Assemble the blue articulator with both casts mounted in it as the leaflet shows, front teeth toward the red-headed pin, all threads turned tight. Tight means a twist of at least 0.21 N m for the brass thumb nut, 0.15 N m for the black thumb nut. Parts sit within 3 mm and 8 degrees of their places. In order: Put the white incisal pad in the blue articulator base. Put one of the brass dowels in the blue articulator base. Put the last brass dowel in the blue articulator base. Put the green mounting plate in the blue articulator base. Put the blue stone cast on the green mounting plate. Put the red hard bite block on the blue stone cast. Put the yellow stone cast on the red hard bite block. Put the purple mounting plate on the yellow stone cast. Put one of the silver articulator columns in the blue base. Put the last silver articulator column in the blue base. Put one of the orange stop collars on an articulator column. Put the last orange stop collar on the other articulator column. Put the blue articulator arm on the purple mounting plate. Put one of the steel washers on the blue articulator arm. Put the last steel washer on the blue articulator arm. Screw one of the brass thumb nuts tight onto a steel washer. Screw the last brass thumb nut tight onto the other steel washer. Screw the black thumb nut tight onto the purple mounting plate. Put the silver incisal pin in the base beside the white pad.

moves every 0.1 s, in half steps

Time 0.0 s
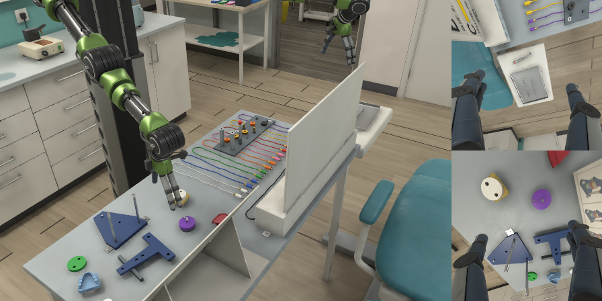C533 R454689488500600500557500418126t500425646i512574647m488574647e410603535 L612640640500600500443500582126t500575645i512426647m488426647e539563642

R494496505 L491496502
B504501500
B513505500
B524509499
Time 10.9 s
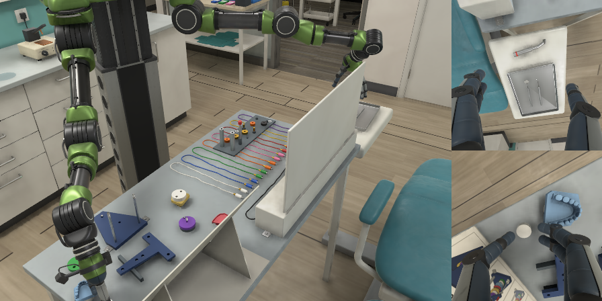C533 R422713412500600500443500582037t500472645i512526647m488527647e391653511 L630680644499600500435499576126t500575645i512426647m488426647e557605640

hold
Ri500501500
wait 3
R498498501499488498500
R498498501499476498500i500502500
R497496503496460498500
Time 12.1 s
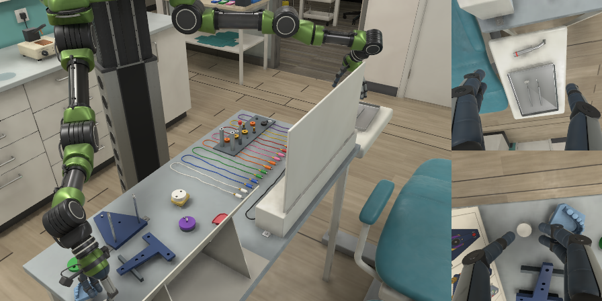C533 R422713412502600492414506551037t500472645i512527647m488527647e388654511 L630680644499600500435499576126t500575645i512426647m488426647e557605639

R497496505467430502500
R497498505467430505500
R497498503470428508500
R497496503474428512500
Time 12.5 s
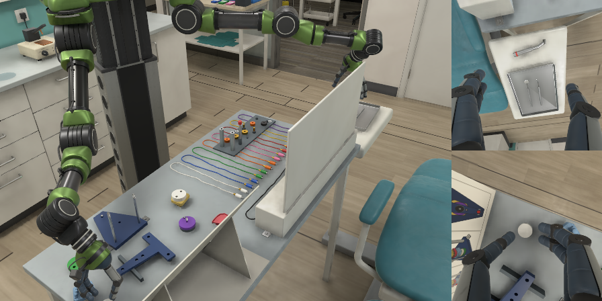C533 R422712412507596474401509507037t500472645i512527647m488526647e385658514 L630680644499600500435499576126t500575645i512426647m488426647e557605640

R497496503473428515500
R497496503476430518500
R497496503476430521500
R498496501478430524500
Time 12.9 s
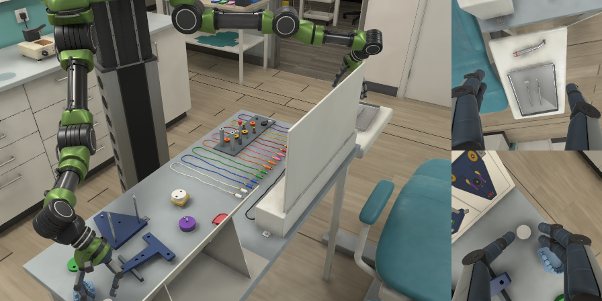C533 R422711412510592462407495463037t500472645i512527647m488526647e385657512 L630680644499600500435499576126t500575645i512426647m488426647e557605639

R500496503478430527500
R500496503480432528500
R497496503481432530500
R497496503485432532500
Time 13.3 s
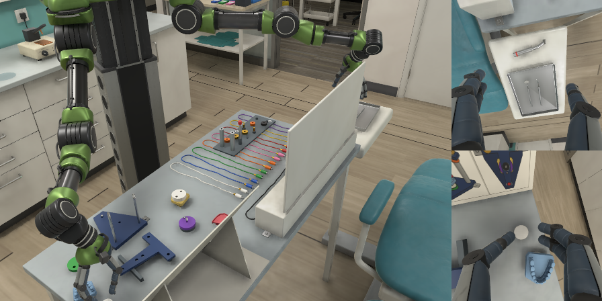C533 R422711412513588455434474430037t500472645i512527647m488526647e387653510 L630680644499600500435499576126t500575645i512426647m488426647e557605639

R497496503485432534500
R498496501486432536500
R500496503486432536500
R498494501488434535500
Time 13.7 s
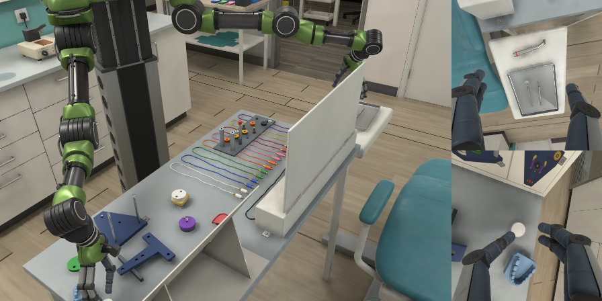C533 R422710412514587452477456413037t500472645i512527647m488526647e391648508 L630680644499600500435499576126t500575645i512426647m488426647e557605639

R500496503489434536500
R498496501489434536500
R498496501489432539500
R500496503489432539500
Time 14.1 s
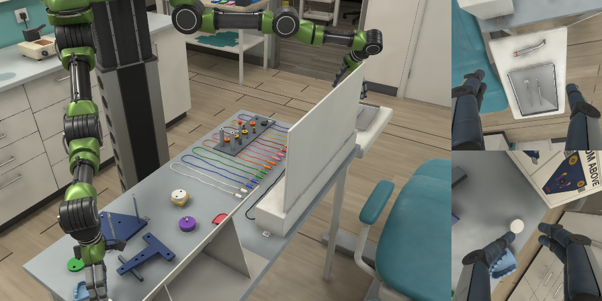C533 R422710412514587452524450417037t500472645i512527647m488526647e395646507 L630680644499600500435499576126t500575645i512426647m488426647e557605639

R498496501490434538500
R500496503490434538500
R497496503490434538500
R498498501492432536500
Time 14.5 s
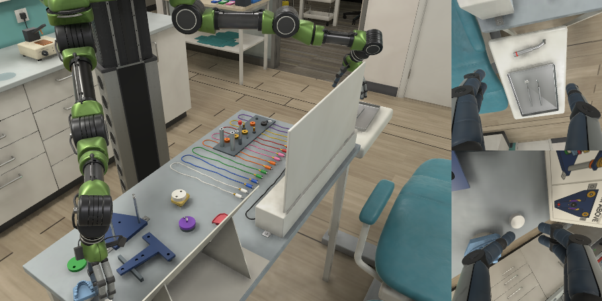C533 R423709412514587453567457440037t500472645i512527647m488526647e399648510 L630680644499600500435499576126t500575645i512426647m488426647e557605639

R498496501493432538500
R498496501495432536500
R500496500496434538500
R500498500499432535500
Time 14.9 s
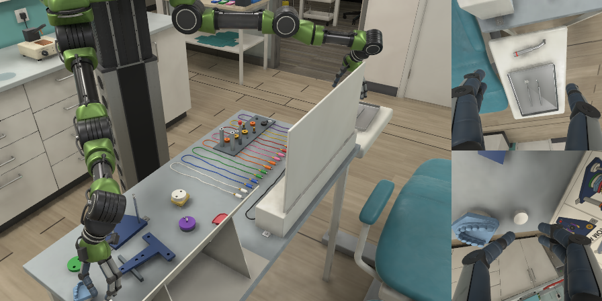C533 R423709412513589456594474476037t500472645i512527647m488526647e401652513 L630680644499600500435499576126t500575645i512426647m488426647e557604639

R500500500499432535500
R499500498502432533500
R500500500503430534500
R499500498506430532500
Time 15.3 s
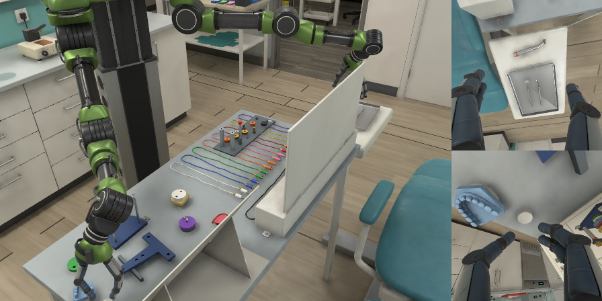C533 R423709411511592463598496519037t500472645i512527647m488526647e401655516 L630680644499600500435499576126t500575645i512426647m488426647e557604639

R498502501508430530500
R497502500511430528500
R497502500512430526500
R497500497515428524500
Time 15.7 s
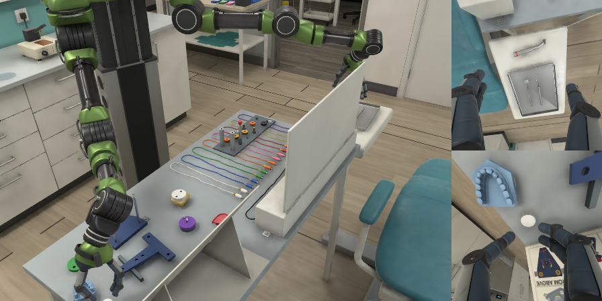C533 R424710412509596472583508555037t500472645i512527647m488526647e400657517 L630680644499600500435499576126t500575645i512426647m488426647e557604639

R499500498520428523500
R497500497523430520500
R496502498524430519500
R496502498522428513500
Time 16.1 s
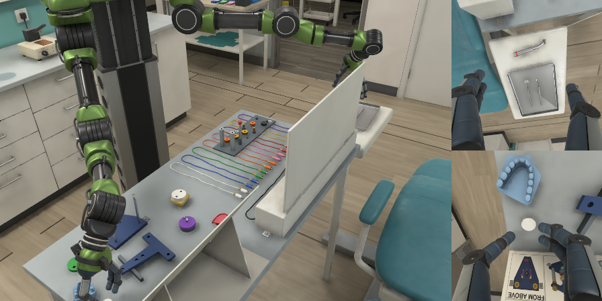C533 R424710411504599488549509587037t500472645i512527647m488526647e399654514 L630680644499600500435499576126t500575645i512426647m488426647e557604639

R497502500516428510500
R497502500510432505500
R496504501505440503500
R496512501503458500500
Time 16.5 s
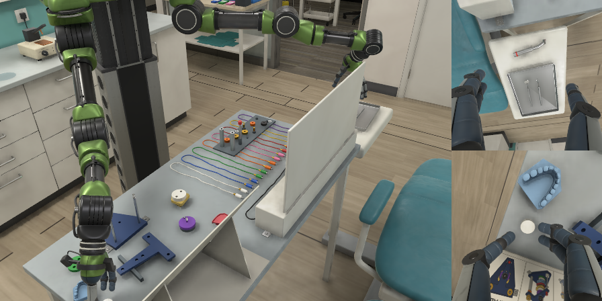C533 R424711411500600499503501600037t500472645i512527647m488526647e397652512 L630680644499600500435499576126t500575645i512426647m488426647e557604639

R497520503502476499500
R497518503502490499500
hold
hold
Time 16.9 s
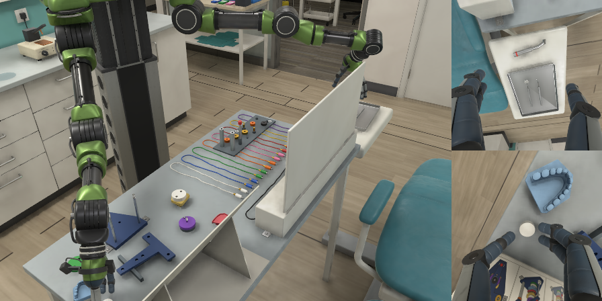C533 R424714411500600500492500600037t500472645i512527647m488526647e396652511 L630680644499600500435499576126t500575645i512426647m488426647e557605640

hold
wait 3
R498512501
R498524501
R500528503
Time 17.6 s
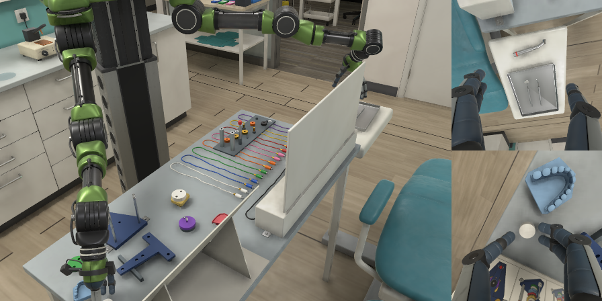C533 R424716411500600500492500600037t500472645i512527647m488526647e396651511 L630680644499600500435499576126t500575645i512426647m488426647e557605639

R497524503t500504500i500496500m500495500
R497514503t500505500i500495500
Rt500505500i500495500m500495500
Rt500505500i500495500m500495500
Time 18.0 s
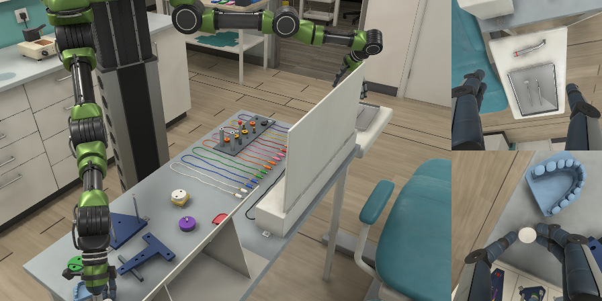C533 R424719411500600500492500600029t500476645i512523647m488522647e396651511 L630680644499600500435499576126t500575645i512426647m488426647e557605639

R497500503t500505500i500495500m500495500
Rt500503499i500498499m500497499
Rt500507497i500495498m500494498
Rt500512496i500492497m500491497
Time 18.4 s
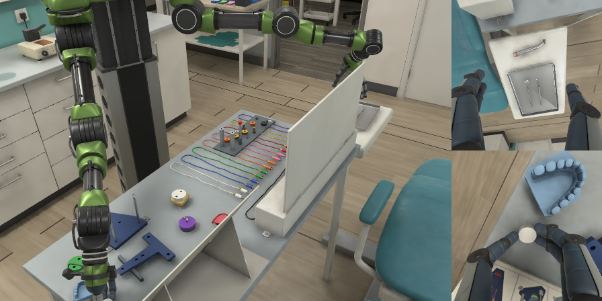C533 R424719411500600500492500600024t500479645i512520646m488520647e396651511 L630680644499600500435499576126t500575645i512426647m488426647e557605639

Rt500512496i500491497m500491497
Rm500490497
Ri500490497
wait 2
R497496503 L494492500
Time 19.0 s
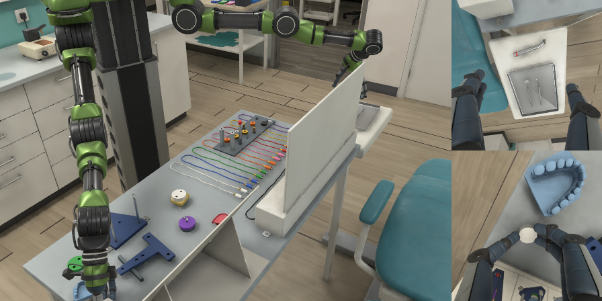C533 R424719411500600500492500600021t500481645i512519646m488519646e396651511 L630680644499600500435499576126t500575645i512426647m488426647e557605639

R497486503e502480496 L494482500e500490497
R497470503e502462496 L494468500e500474497
R496452501e502448496 L493452501e500458497
R497440503e502448499 L491440502e500444497
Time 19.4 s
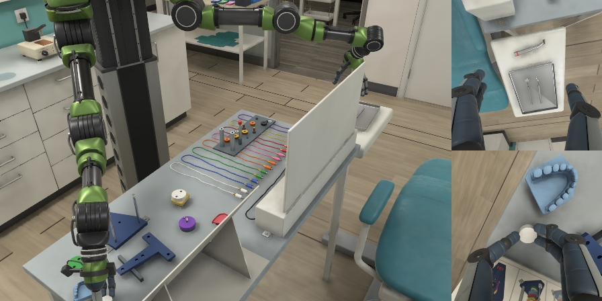C533 R424715411500600500492500600021t500481645i512519646m488519646e396647511 L630675644499600500435499576126t500575645i512426647m488426647e557599639

R497442503e503448497 L494440502e500446497
R497446503e503448497 L493444501e500454497
R497452503e502446496 L494450500e500462497
R497452503e502444496 L494450500e500462497
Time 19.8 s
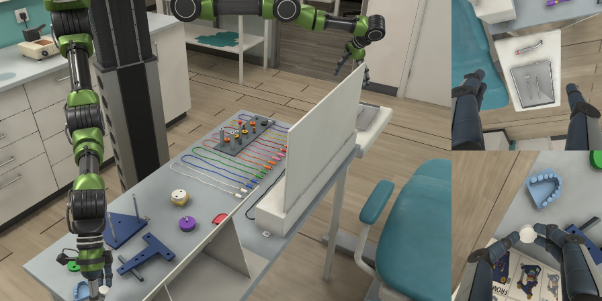C533 R424706411500600500492500600021t500481645i512519646m488519646e396639511 L630666644499600500435499576126t500575645i512426647m488426647e558589639

R497450503e502442496 L496450501e499458498
R496450501e502442496 L494448502e499458498
R496450501e502444496 L494448502e499458498
R496454501e503446495 L493452501e500462497
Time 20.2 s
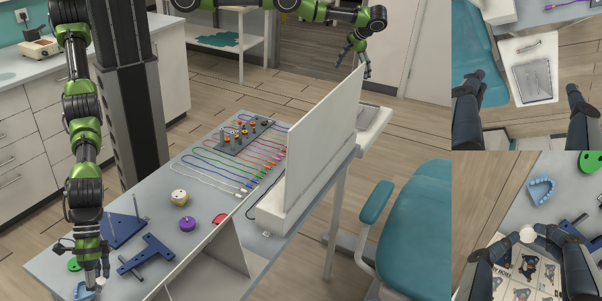C533 R424696411500600500492500600021t500481645i512519646m488519646e396630511 L630657644499600500435499576126t500575645i512426647m488426647e558580639

R497456503e503446495 L493454501e500466497
R497464503e503442495 L493464501e499478498
R497478503e503454495 L493476501
R497490503 L493490501
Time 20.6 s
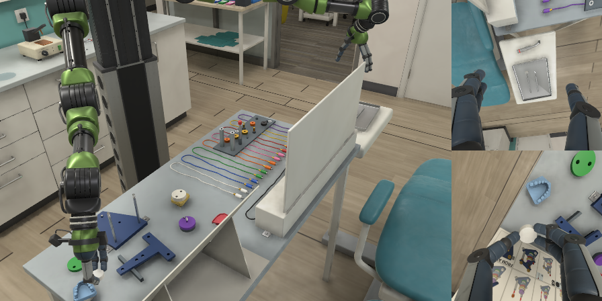C533 R424690411500600500492500600021t500481645i512519646m488519646e396621511 L630650644499600500435499576126t500575645i512426647m488426647e557574639

hold
hold
hold
hold
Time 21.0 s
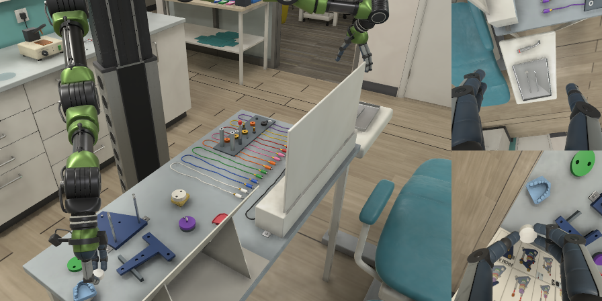C533 R424690411500600500492500600021t500481645i512519646m488519646e396621511 L630650644499600500435499576126t500575645i512426647m488426647e557574639

R494484508500502500500
R492472518500508500500
R485466537500514500500
R476468563500522500500
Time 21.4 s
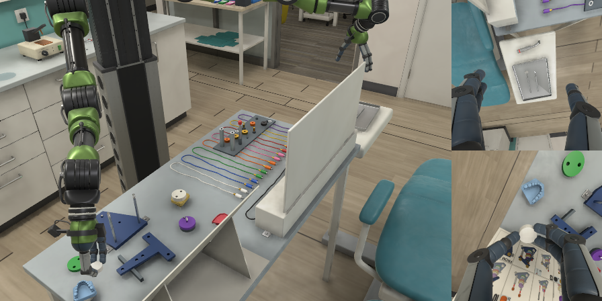C533 R422685415500600500498500600021t500481645i512519646m488519646e396626514 L630650644499600500435499576126t500575645i512426647m488426647e557574639

R465478597500534500500
R454488624500548500500
R450496641500558500500
R447498646501564502500
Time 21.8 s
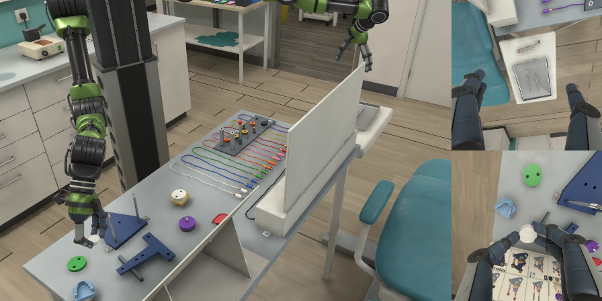C533 R415683437501600498527501596021t500481645i512519646m488519646e391644532 L630650644499600500435499576126t500575645i512426647m488426647e557574640

R447500646503568500500
R447504646503570500500
R448510645503572500500
R447518644504572502500
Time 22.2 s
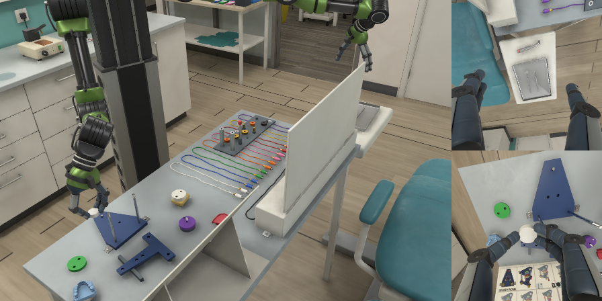C533 R406684464501600498566501576021t500481645i512519646m488519646e387656551 L630650644499600500435499576126t500575645i512426647m488426647e557574639

R449532640504568502500
R452546631503564500500
R458564613503558500500
R465578591503550500500
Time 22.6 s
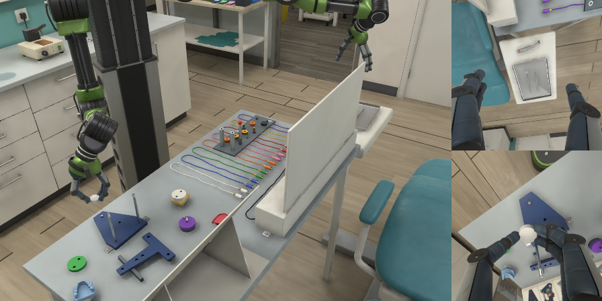C533 R399693486501600499589500545021t500481645i512519646m488519646e380661569 L630650644499600500435499576126t500575645i512426647m488426647e557574639

R474592562503542500500
R483596541501534502500
R491584521501522502500
R495566510501512502500
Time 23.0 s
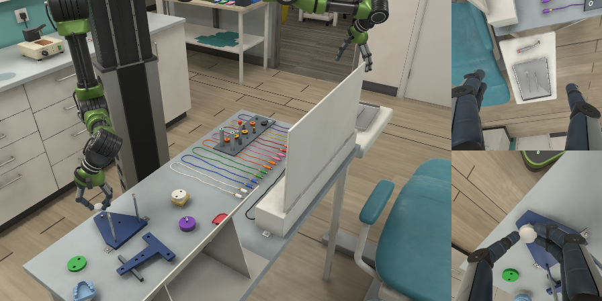C533 R396709493500600500596500527021t500481645i512519646m488519646e377663576 L630650644499600500435499576126t500575645i512426647m488426647e557574639

R497538503
hold
hold
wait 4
R499500498
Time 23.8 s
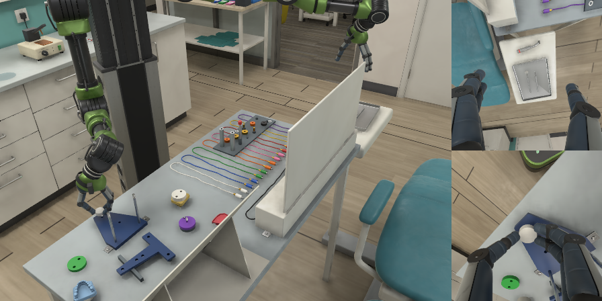C533 R396712493500600500597500526021t500481645i512519646m488519646e377663577 L630650644499600500435499576126t500575645i512426647m488426647e557574639

hold
hold
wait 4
R497500500500500497500
R498504501499500496500
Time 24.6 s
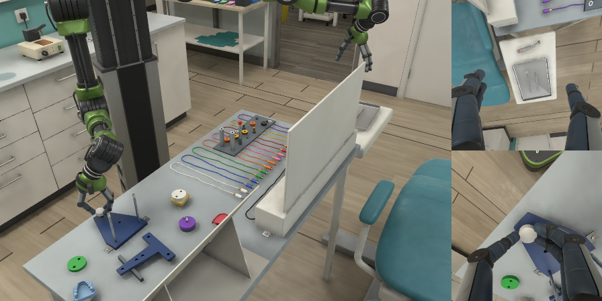C533 R396712493500600500597500526021t500481645i512519646m488519646e377663576 L630650644499600500435499576126t500575645i512426647m488426647e557574639

R498508501499500496500
R500510503499500496500
R498508501
R498506501
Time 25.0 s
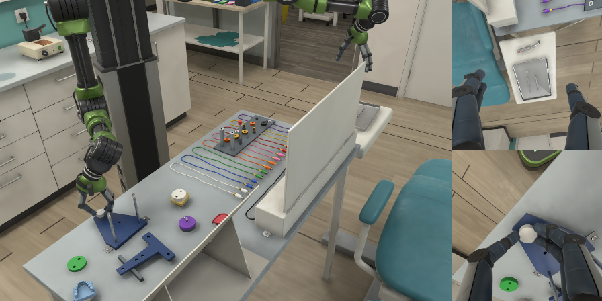C533 R397714493502600499597498526021t500481645i512519646m488519646e377663577 L630650644499600500435499576126t500575645i512426647m488426647e557574639

R497504500
R498504501
R498504501
R498506501
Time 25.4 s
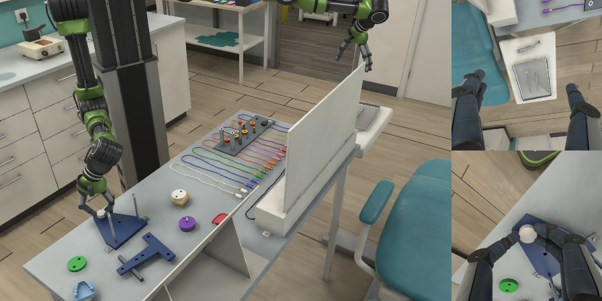C533 R397715493503600499597498526021t500481645i512519646m488519646e377663577 L630650644499600500435499576126t500575645i512426647m488426647e557574639

R497508500
R497508500
R497506500
Rt500510497m500489496
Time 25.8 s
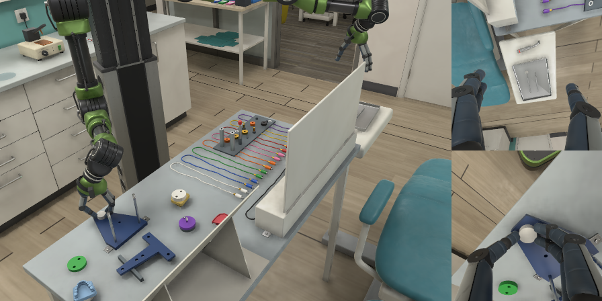C533 R397716493503600499597498526021t500481645i512519646m488519646e377663577 L630650644499600500435499576126t500575645i512426647m488426647e557574639

hold
hold
Rt500505499i500495499m500495499
Rt500501500i500501500m500501500
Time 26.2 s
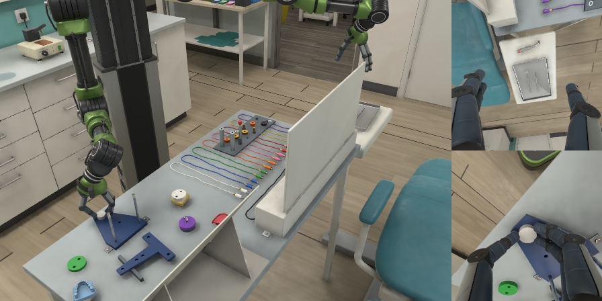C533 R397716493503600499597498526022t500480645i512519646m488519646e377663577 L630650644499600500435499576126t500575645i512426647m488426647e557574639

Rt500499500i500502500m500502500
R498498501t500498500i500503500m500503500
R500486503500502500500t500496500i500503500m500503500
R504472507499504498500i500503500m500503500
